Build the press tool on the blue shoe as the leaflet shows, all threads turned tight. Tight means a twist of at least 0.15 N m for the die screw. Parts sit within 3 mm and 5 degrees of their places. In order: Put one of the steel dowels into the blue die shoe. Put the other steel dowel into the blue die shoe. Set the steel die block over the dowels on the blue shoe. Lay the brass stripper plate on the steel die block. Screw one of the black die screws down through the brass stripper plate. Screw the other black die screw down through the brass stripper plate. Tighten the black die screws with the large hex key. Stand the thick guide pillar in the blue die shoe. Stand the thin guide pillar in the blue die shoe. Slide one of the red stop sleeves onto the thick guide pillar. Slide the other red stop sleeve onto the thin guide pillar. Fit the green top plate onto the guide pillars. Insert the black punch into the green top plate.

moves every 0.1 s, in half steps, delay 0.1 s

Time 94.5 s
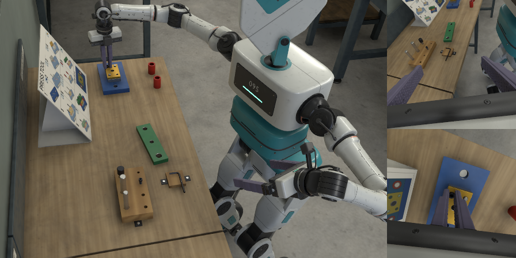C542 R426795664500600499595500532011e499735674 L556738467448557563580508559128e649743445

R498500501500606500500
R498500501500606500500
R500500500500602500500
R500500500500578500500
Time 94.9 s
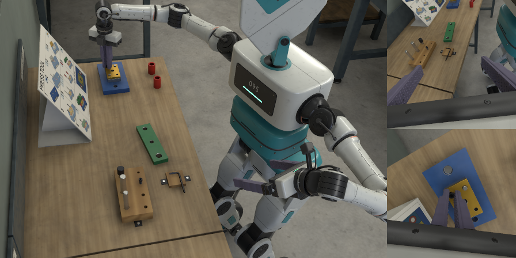C542 R425795664500600499589500454011e499735674 L556738467448557563580508559128e649743445

R501500502500554500500
R501500502499542498500
R501500502499538498500
R500500500500524500500
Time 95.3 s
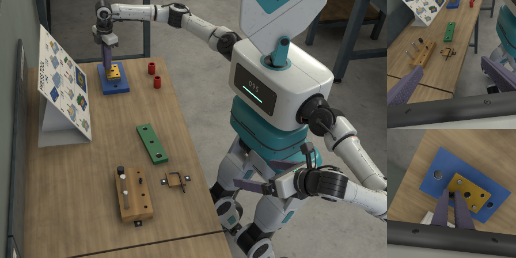C542 R425795664500600499559500419012e499735674 L556738467448557563580508559128e649743445

hold
hold
R500500500500500500513
hold
hold
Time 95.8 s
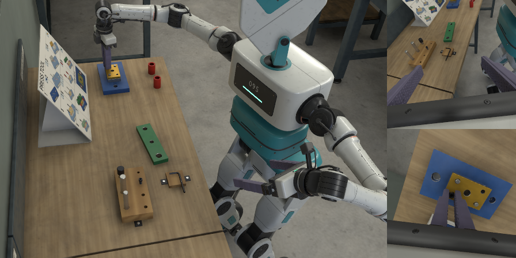C542 R425795664500600499550500414012e500735674 L556738467448557563580508559128e649743445

hold
hold
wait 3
R500492500
R501482497500498500500
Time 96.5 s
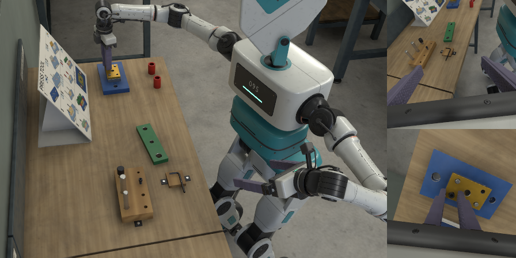C542 R425795664500600499550500413025e500735674 L556738467448557563580508559128e649743445

R505474487500490500500
R508470470500480500500
R517472446502466499500
R524478423500450500500
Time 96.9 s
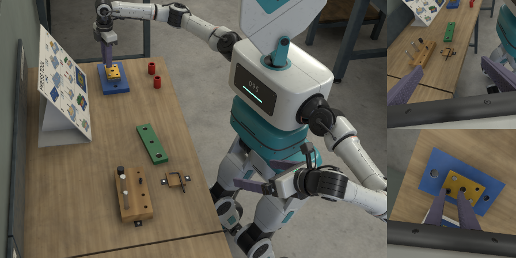C542 R426789661500600499557500418025e499735674 L556738467448557563580508559128e649743445

R530486402500436500500
R534492387499426498503
R535496380499424498500
R534498383499424498500
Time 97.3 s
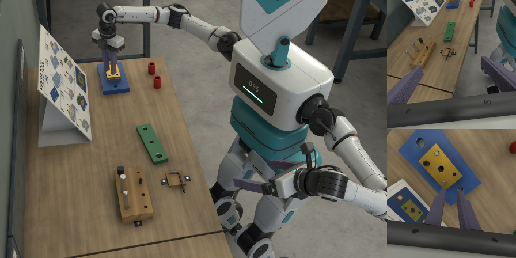C542 R433786640500600500588500452025e498736673 L556738467448557563580508559128e649743445

R536498382499422498500
R536498382497422499500e463524453
R534498383498424501500e462508451
R536496382500424500500e460496446
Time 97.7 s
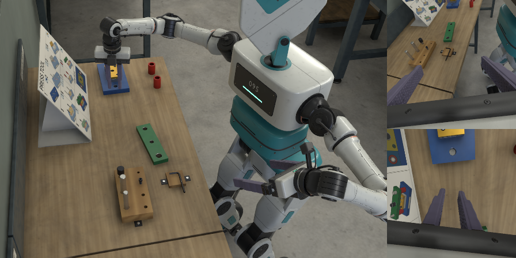C542 R440785614500600500600500509028e490743664 L556738467448557563580508559128e649743445

R535496380499424498500e459488440
R536498382499422498503e462484436
R534498383497422499500e463480429
R536498382497424499500e466476426 Le497506499
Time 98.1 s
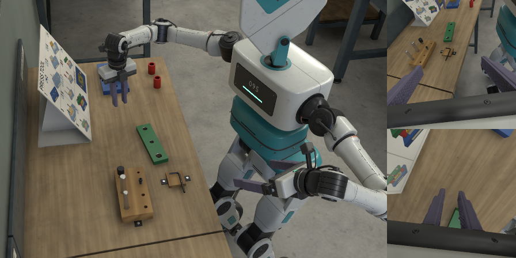C542 R448785588500600501577499563028e481741651 L556738467448557563580508559128e649742445

R536496382498424501500e468474418
R534496383498424501504e473476413
R534496383497424499500e479482402
R536498382499424498500e485478401
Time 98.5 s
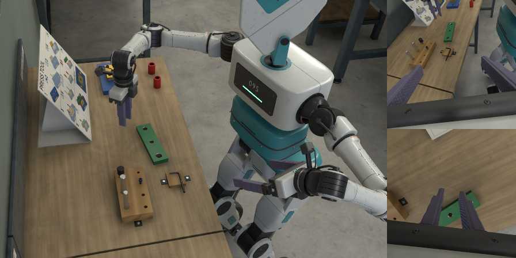C542 R456784562500600501529499596032e474735632 L556738467448557563580508559128e649743445

R536496382498422501500e494476397
R534496383498422501500e503486397
R534496383498422501503
R534498383498424501500
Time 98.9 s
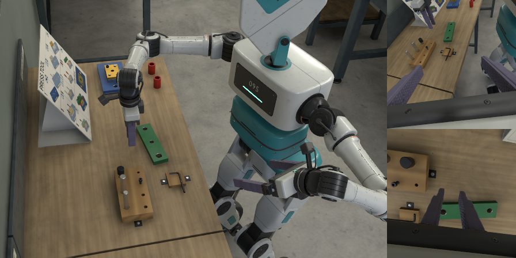C542 R464783536500600501471499596032e473731609 L556738467448557563580508559128e649743445

R533502390498428501500
R529506401498434501500
R521512422498450501500
R515516447498466501500
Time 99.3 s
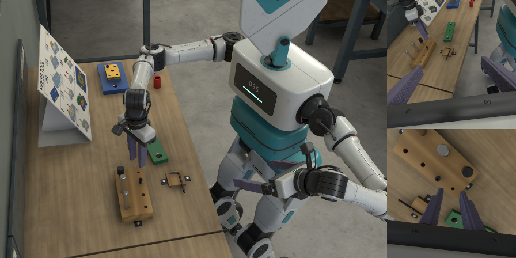C542 R471784512500600501425499566035e479729585 L556738467448557563580508559128e649743445

R506518471497480499500
R503516488
hold
hold
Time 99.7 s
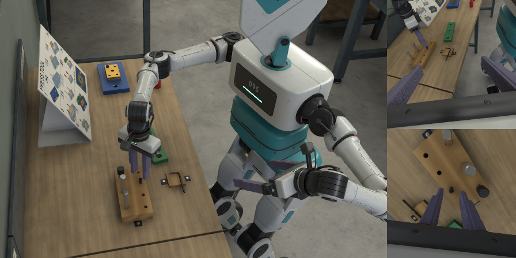C542 R473787504500600500415500552035e482730578 L556738467448557563580508559128e649743445

R498500501
hold
R500502500
R500508500
R500514500
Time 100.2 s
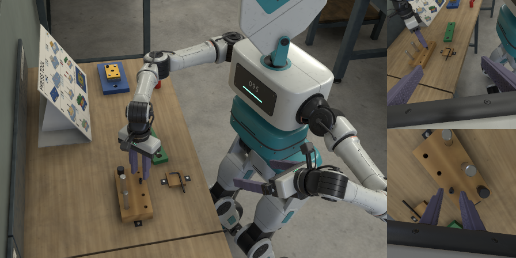C542 R473787504500600500415500553035e482730578 L556738467448557563580508559128e649743445

R500524500
R500530500
R498526501
R500518500
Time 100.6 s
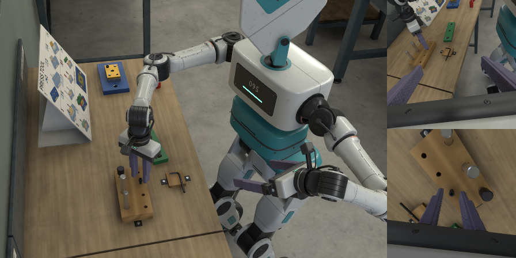C542 R473792504500600500415500553035e482733578 L556738467448557563580508559128e649743445

hold
R500502500
R500500500500498500465
hold
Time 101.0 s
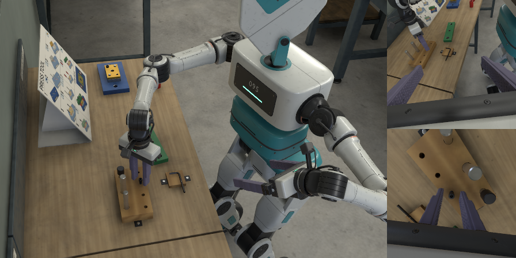C542 R473795504500600500415500553035e482734579 L556738467448557563580508559128e649743445

hold
hold
hold
hold
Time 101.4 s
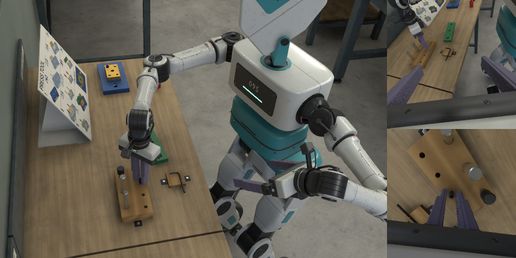C542 R473795504500600500415500552012e482734579 L556738467448557563580508559128e649743445

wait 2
R500492500
R500482500
R500468500
R499460503
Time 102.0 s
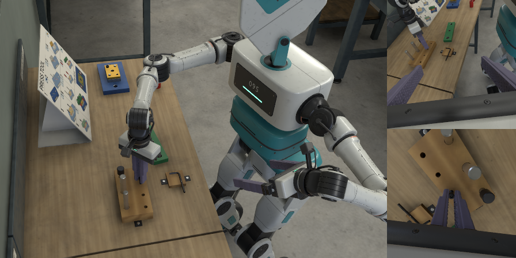C542 R473793504500600500415500552012e482733579 L556738467448557563580508559128e649743445

R496456515500498500500
R492458535500496500500
R484466560500490500500
R480478584500486500500
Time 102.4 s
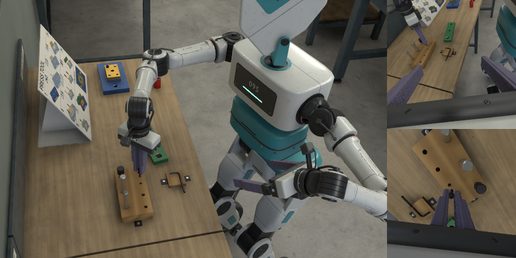C542 R472784508500600500414500551012e480729582 L556738466448557563580508559128e649743445

R474490607502484499500
R472498621502482499500
R470500626502480499500
R468502627502478499500
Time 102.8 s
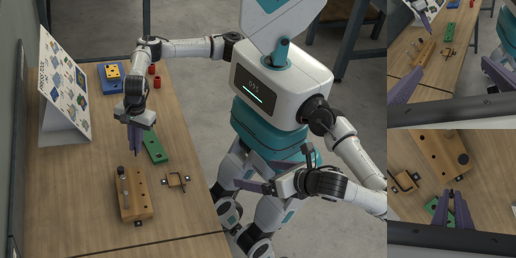C542 R467781530499600499408500540012e474729604 L556738467448557563580508559128e649743445

R468502627501478497500
R469500629501480497500
R469500629502480499500
R470500626502480499500
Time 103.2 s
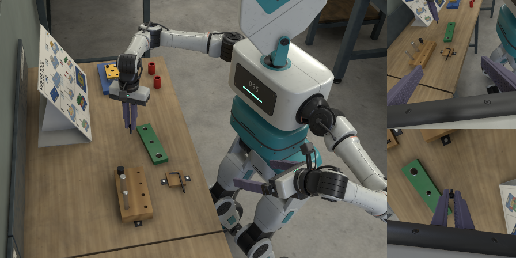C542 R460781558500600499403500525012e474731630 L556738467448557563580508559128e649743445

R469500624502480499500
R468500625502480499500
R468500627503480501500
R470500626503480501500
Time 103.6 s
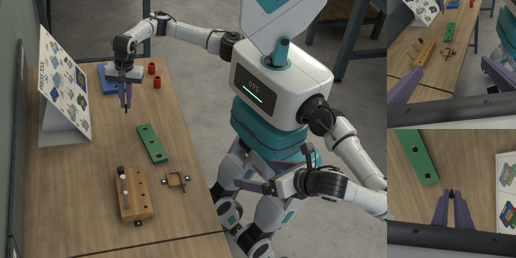C542 R453781586500600499400500509012e482732653 L556738467448557563580508559128e649743445

R469500624502480499500
R468500625502480499500
R468500627501480502500
R470500626501478502500
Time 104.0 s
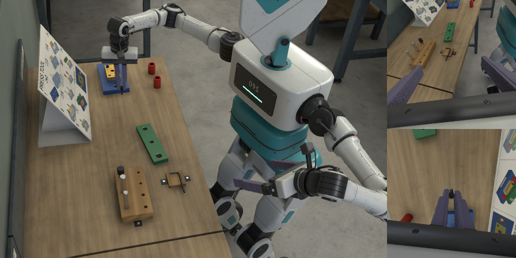C542 R446781613500600500400500494012e494732669 L556738467448557563580508559128e649743445

R470500622502480499500
R472504615502482499500
R476508595501484502500
R481510573501486502500
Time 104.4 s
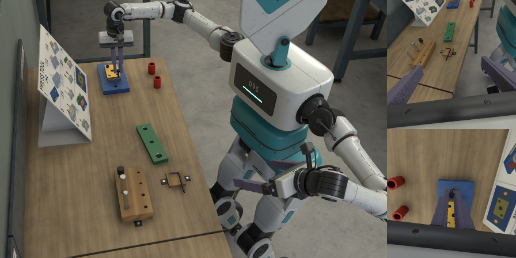C542 R440781640501600499402501480012e503731677 L556738467448557563580508559128e649743445

R490512544
R494510520503496501500
R496506506
hold
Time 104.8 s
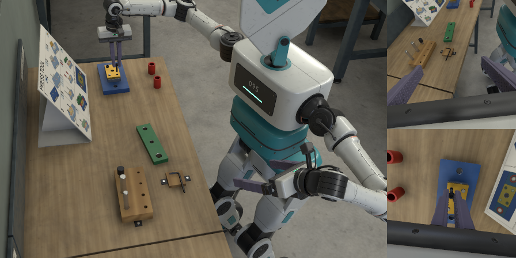C542 R437783651500600500404500473012e505730679 L556738467448557563580508559128e649743445

hold
hold
R502502499
R502506499
R502510499
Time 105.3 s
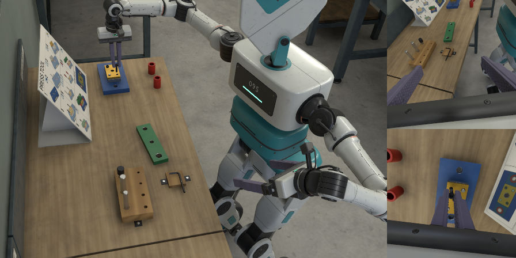C542 R437784651500600500404500473012e506730679 L556738467448557563580508559128e649743445

R502512499
R500512500
R500510500
R500510500
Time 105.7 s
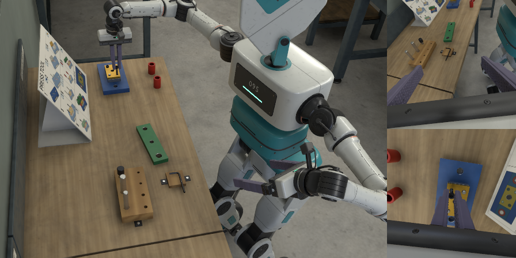C542 R437787651500600500404500473012e506730680 L556738467448557563580508559128e649743445

R500510500
R500512500
R500512500
R501512502
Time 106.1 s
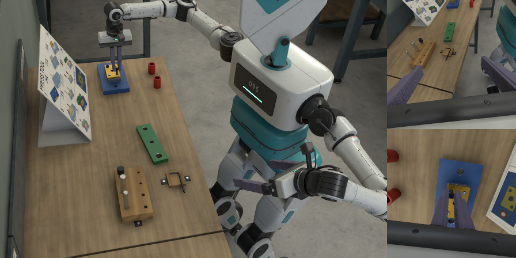C542 R437789651500600500404500473012e506730680 L556738467448557563580508559128e649743445

R500510500
R500510500
R500512500
R500512500
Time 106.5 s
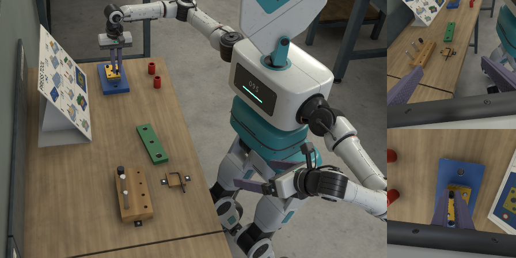C542 R437792651500600500404500473012e507730680 L556738467448557563580508559128e649743445

R500510500
R500510500
R500510500
R500510500
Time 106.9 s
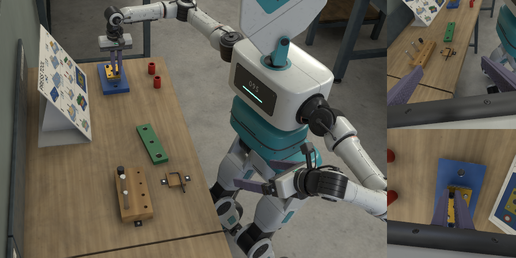C542 R437794651500600500404500473012e507730680 L556738467448557563580508559128e649743445

R500512500
R500502500
hold
hold
hold
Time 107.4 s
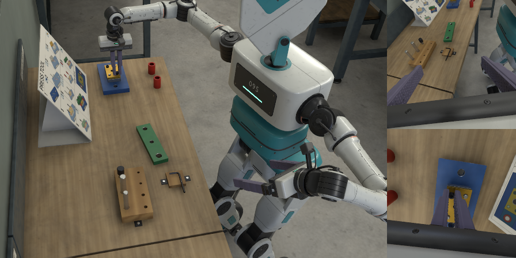C542 R437794651500600500404500473012e507730680 L556738467448557563580508559128e649743445

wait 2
R500502500500542500500
R500502500500586500500
R500502500500600500500
R500502500500602500500
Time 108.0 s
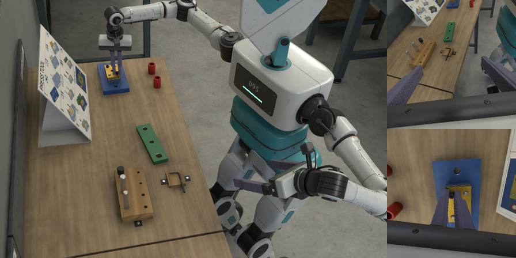C542 R437794651500600500400500504012e507730680 L556738467448557563580508559128e649743445

R500502500500602500500
R500502500500600500500
R500502500498600501500
R502502499498602501500
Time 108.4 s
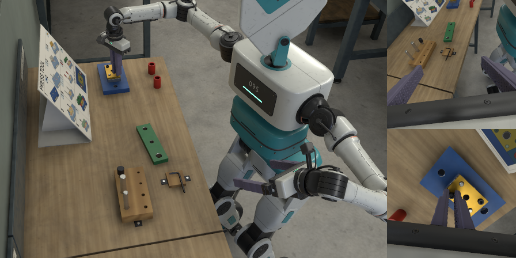C542 R437794651500600501430500572012e506730680 L556738467448557563580508559128e649743445

R502502499500602500500
R502502499500600500500
R502502499500600500500
R502502499499600498500
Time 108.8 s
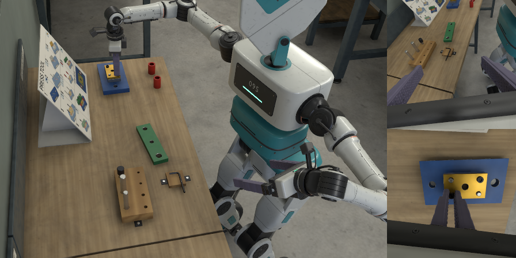C542 R437794651499600500500500600012e507730680 L556738467448557563580508559128e649743445

R502502499499600498500
R502502499500602500500
R501502497500602500500
R501502497500600500500
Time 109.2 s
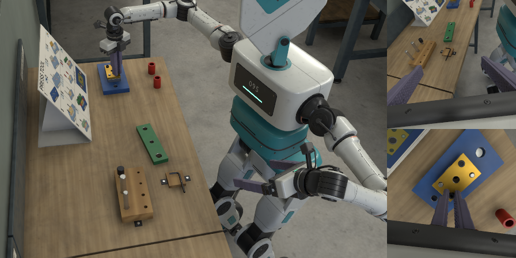C542 R437794652499600500569500572012e507730680 L556738467448557563580508559128e649743445

R501502497500600500500
R501502497498600501500
R501502497498600501500
R501502497499600498500
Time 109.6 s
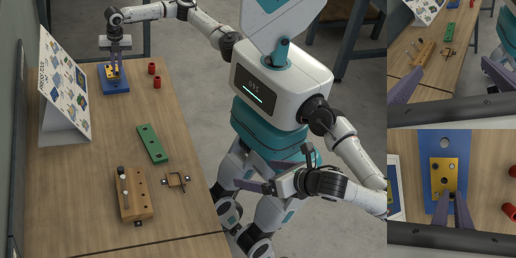C542 R437794652499600501600501504012e507730680 L556738467448557563580508559128e649743445

R501502497499602498500
R499502498500594500500
R499502498500558500500
hold
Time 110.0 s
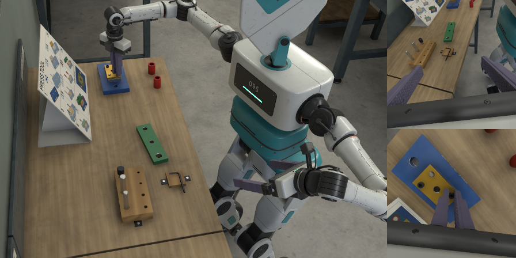C542 R437794652500600501576500436012e507730680 L556738467448557563580508559128e649743445

hold
R499502498498500501500
hold
hold
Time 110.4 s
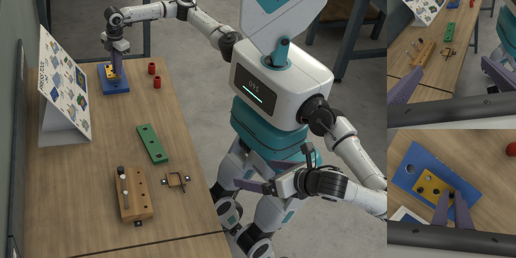C542 R437794652500600500570500429012e507730680 L556738467448557563580508559128e649743445

R499502498500498500510
R499502498500498500509
hold
hold
R500498500500492500500
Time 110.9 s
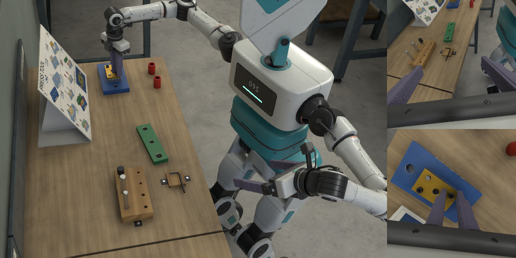C542 R437794651500600500570500429022e507730680 L556738467448557563580508559128e649743445

R500498500500454500500
R500500500500414500500
R500500500500394500500
R500500500500390500500
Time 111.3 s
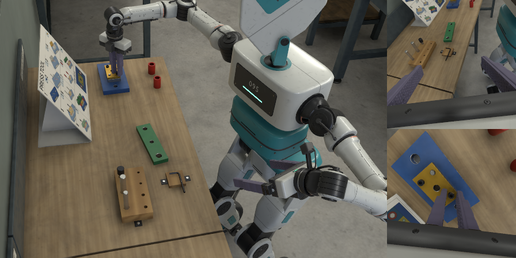C542 R437794651500600500590500456021e507730680 L556738467448557563580508559128e649743445

R500500500500392500500
R500500500500392500500
R500500500500390500500
R500500500500390500500
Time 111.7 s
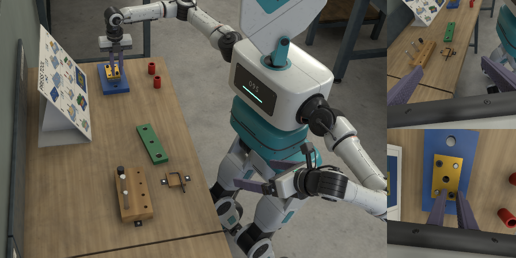C542 R437794651500600500593500536021e507729680 L556738467448557563580508559128e649743445

R500500500500392500500
R500500500500392500500
R500500500500390500500
R500500500500390500500
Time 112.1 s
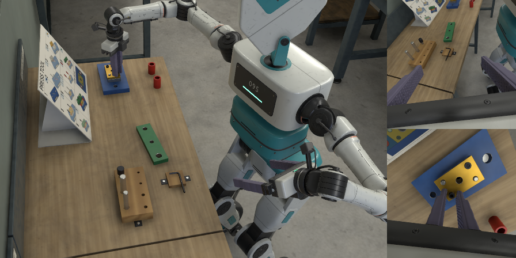C542 R437794651500600500537500593021e507729680 L556738467448557563580508559128e649743445

R500500500500392500500
R500500500500392500500
R500500500500390500500
R500500500500390500500
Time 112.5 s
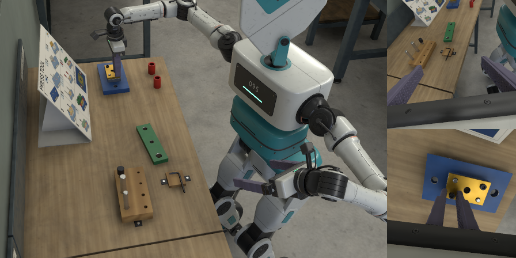C542 R437794651500600500456500590021e507729680 L556738467448557563580508559128e649743445

R500500500500392500500
R500500500500392500500
R500500500500390500500
R500500500502390499500
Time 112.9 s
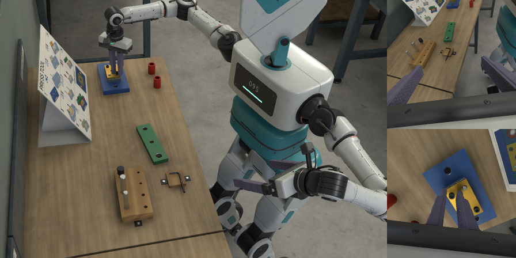C542 R437794651499600500404499529021e507729680 L556738467448557563580508559128e649743445

R500500500502392499500
R500500500499392498500
R500500500499392498500
R500500500500390500500
